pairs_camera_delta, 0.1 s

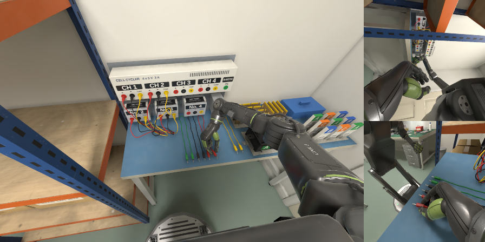R 153 146 666, 29 94 19, -93 32 -19, 0, tips 15 36 124, 16 57 125, 6 44 70, -10 40 61, -21 39 55. L -218 417 383, 75 -48 -47, -7 64 -77, 10, tips 15 -34 125, 21 -59 126, 4 -59 126, -13 -60 122, -28 -62 109. Base. Head -9 49. Camera 610, 0 -66 -75

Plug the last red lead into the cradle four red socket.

R: position x=-1 y=-2 z=-2 thumb thumb_x=+0 thumb_y=+8 thumb_z=-2 index index_x=+1 index_y=-7 index_z=-3 middle middle_x=+0 middle_y=+0 middle_z=-2 ring ring_x=+0 ring_y=+1 ring_z=-3 little little_x=+0 little_y=+0 little_z=-2 | L: grip=-1 thumb thumb_x=+0 thumb_y=+0 thumb_z=+0 middle middle_x=+0 middle_y=+0 middle_z=+0 ring ring_x=+0 ring_y=+0 ring_z=+0 little little_x=+0 little_y=+0 little_z=+0 | base forward=+0 left=+0 turn_left=+0.0
